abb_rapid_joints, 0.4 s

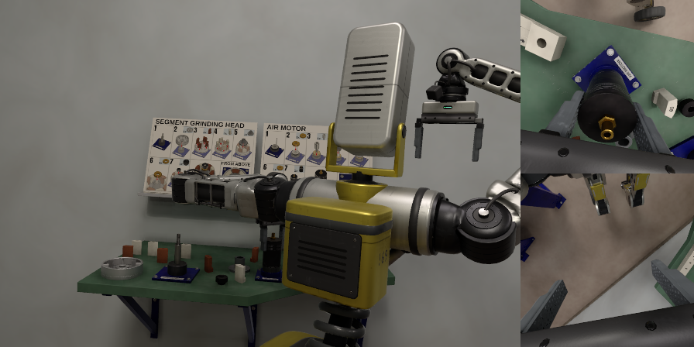R joints 140 33 -78 99 -37 115 -96, 255 -115 424, 0 0 -100, 0 100 0, 110. L joints 110 94 -105 127 -88 94 -77, 300 380 103, 0 0 -100, -93 36 0, 59. Torso joints 391. Base. Camera -714 -283 418, 81 58 -7, 58 -81 5
T_ROB_R: MoveAbsJ [139.6,32.7,-78.1,99.4,-37.4,115.1,-96.0], vmax, fine, tool0;
T_ROB_R: g_MoveTo 110.0;
T_ROB_L: MoveAbsJ [109.9,94.1,-105.5,127.2,-88.5,94.5,-77.5], vmax, fine, tool0;
T_ROB_L: g_MoveTo 59.2;
Set_torso [391.4];
Set_base [0.0,0.0,0.0];

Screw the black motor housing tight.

T_ROB_R: MoveAbsJ [139.6,32.8,-78.2,99.7,-37.4,114.9,-96.0], vmax, fine, tool0;
T_ROB_L: MoveAbsJ [118.4,94.4,-113.6,127.3,-88.9,95.1,-128.5], vmax, fine, tool0;
T_ROB_L: g_MoveTo 48.9;
Set_torso [392.7];
Set_base [-0.2,0.1,0.0];
